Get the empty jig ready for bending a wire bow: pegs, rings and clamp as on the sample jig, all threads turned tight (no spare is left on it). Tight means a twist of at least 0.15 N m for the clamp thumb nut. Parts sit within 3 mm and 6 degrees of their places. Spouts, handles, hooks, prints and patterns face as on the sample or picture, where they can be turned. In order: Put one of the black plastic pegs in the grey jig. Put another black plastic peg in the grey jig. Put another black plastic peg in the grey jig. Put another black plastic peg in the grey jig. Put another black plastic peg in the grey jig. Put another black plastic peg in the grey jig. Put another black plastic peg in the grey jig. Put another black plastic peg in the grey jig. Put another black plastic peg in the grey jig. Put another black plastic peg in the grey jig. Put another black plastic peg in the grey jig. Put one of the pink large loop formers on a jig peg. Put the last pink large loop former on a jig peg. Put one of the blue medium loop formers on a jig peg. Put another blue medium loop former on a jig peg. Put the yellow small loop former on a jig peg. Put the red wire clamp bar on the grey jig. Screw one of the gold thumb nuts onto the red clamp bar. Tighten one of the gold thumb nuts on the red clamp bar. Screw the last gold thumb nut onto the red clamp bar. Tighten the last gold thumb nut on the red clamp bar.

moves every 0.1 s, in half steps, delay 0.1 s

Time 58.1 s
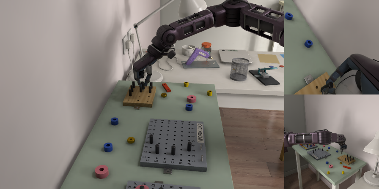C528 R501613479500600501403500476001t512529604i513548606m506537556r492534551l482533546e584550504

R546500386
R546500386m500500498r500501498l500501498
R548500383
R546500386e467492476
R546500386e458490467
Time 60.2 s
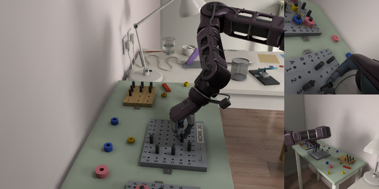C528 R526623414500600500403500476001t514529604i514548605m506538553r492535547l482535543e559553482

R500510500
R502510498
R502510498
R502508498t501506498i501494498
Rt501500500i500499500
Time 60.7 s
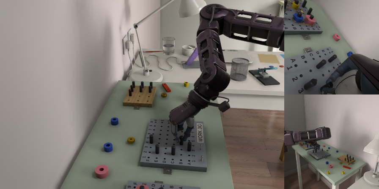C528 R526626414500600500403500476001t514529604i514548605m506538553r492535547l482535543e559555482

Rt500498500i500502500
R500500498t500496500i500504500
Rt499495500i499507500m500500502r500500501l500500501
Rt499495500i499506500m500499505r500500503l500499503
Rt500498500m500498506r500499503
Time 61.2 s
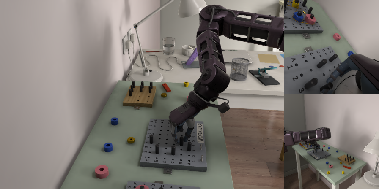C528 R526626414500600500403500476007t513525605i514552606m506538553r492535548l482535543e559555482

Rm500499505r500499505l501498505
Rt500501500m499501503r500499504
Rm499500502r500499504
Rm500500502r500500502
Rr500500502l500500501
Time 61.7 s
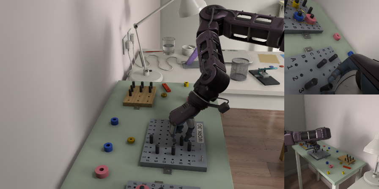C528 R526626414500600500403500476010t513523605i513556606m505537561r492534555l482533549e559555482

Rm500500502
R502496498
R502482498
R500464500t499499500
R494454513
R484454532t500499500
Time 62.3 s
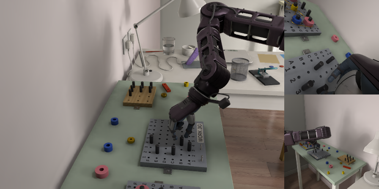C528 R526620415500600500403500476011t513523605i513556606m505537563r492534556l482533550e561551483

R469470562
R454484586e551482552
R448496601e553488552
R448498603
R448498603
